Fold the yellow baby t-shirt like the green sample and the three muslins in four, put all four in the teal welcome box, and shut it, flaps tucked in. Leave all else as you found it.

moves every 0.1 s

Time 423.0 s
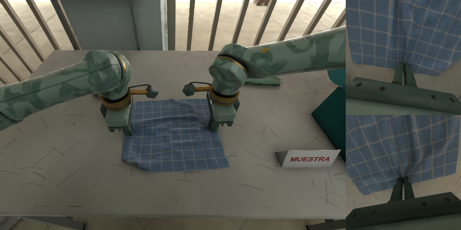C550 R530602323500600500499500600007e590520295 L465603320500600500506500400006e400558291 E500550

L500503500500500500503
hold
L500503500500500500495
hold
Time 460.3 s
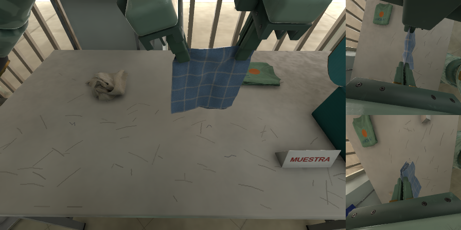C550 R529536315497595531500531405003e598494277 L503536315534589529499531405003e425528303 E500550

B500498500
B500494500
B500487500
B500480500
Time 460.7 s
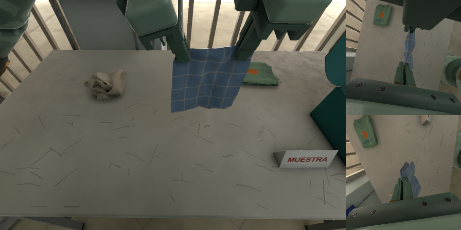C550 R529536315497595531500531405003e599494277 L504536315534589529499531405003e426528303 E500550

B500474500
B500467500
B500461501
B500456501
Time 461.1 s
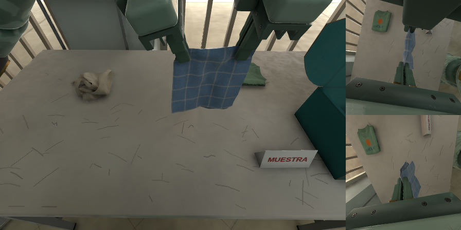C550 R529536315497595531500531405003e599494277 L503536315534589529499531405003e426528303 E500550

B499452500
B499447500
B500444500
B500441500
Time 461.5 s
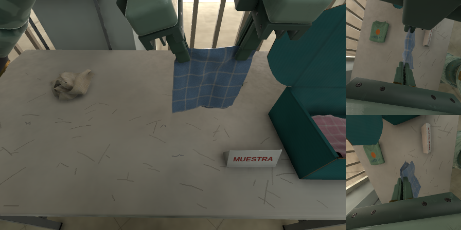C550 R529536315497595531500531405003e598494277 L503536315534589529499531405003e425528303 E500550

B500438500
B500436501
B499436501
B499436500
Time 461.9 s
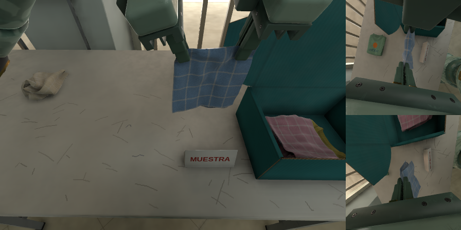C550 R529536315497595531500531405003e598494277 L503536315534589529499531405003e425528302 E500550

B500437500
B500438500
B500440500
B500443501
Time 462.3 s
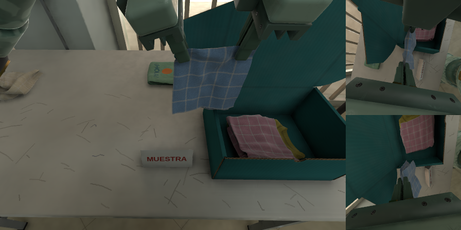C550 R529536315497595531500531405003e598494277 L503536315534589529499531405003e425528302 E500550

B499446501
B499450500
B500455500
B500460500
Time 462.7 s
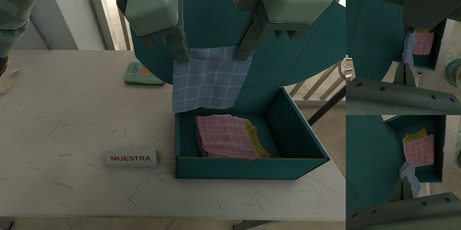C550 R529536315497595531500531405003e598494277 L503536315534589529499531405003e425528303 E500550

B500466500
B500472500
B500478500
B500485500
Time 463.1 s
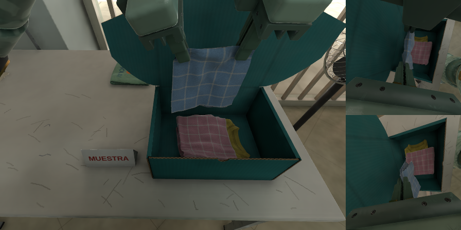C550 R529536315497595531500531405003e598494277 L503536315534589529499531405003e425528303 E500550

B500492500
hold
hold
hold
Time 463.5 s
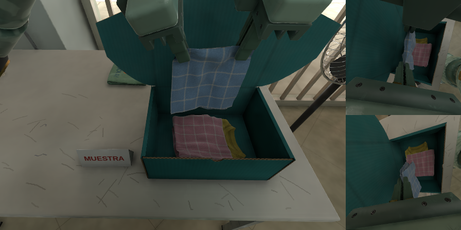C550 R529536315497595531500531405003e599494277 L503536315534589529499531405003e425528303 E500550

hold
hold
hold
hold
